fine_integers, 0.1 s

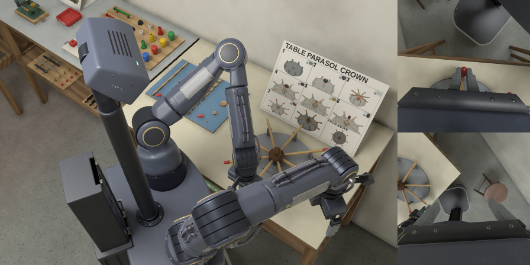R 404 -263 331, 0 0 -100, -15 -99 0, 110. L 301 -2 69, 0 1 -100, -51 86 1, 12. Base. Camera 3 -648 1364, 15 59 -80, 94 -34 -8
40363,-26266,33110,-31286,2409,9,11000,30134,-242,6908,-8260,30238,119,1154,0,0,0

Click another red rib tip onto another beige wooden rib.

40370,-26204,33131,-31290,2411,10,11000,30148,-340,6416,-8297,30228,45,39,1,0,-1
